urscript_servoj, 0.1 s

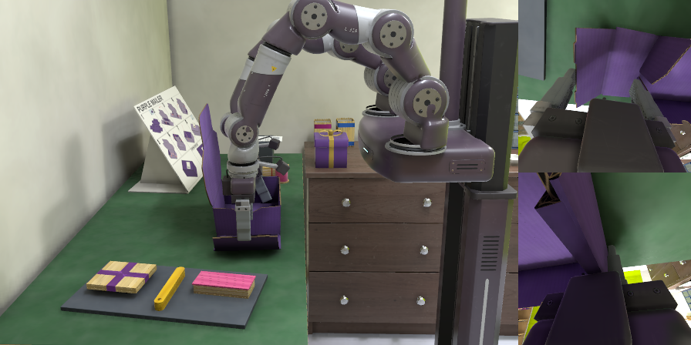R joints -11 52 19 83 5 49 6, 402 -104 26, -39 -1 -92, 3 -100 0, 14. L joints 7 29 35 91 9 26 -15, 439 219 70, 0 -7 -100, 0 -100 7, 94. Torso joints 723. Base. Camera 356 1437 561, 4 -96 -29, -100 -3 -2
servoj([-0.1996, 0.9088, 0.3391, 1.4426, 0.0910, 0.8476, 0.1002]) # right
rq_move(218) # right
servoj([0.1202, 0.4987, 0.6194, 1.5810, 0.1552, 0.4568, -0.2627]) # left
rq_move(0) # left
set_torso([0.723])
set_base([0.000, 0.000, 0.0000])

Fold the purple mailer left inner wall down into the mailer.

servoj([-0.2022, 0.9200, 0.3332, 1.4308, 0.0944, 0.8674, 0.0979]) # right
rq_move(228) # right
servoj([0.0999, 0.4536, 0.6195, 1.5931, 0.3186, 0.5172, -0.3819]) # left
set_base([0.000, 0.000, 0.0004])
